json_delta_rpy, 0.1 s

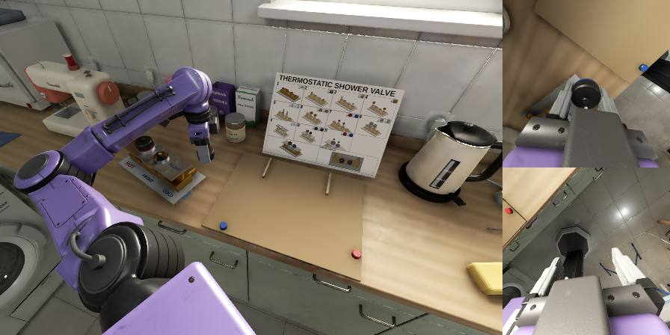R 354 -235 268, 0 0 -100, 0 -100 0, 94. L 346 524 150, 1 -1 -100, -61 -79 0, 50. Base. Head 47 46. Camera 105 60 604, 47 51 -72, 74 -68 0

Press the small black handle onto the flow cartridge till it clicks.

{"left": {"position": {"x": -15.3, "y": 24.1, "z": -0.1}, "grip": 0.42}}
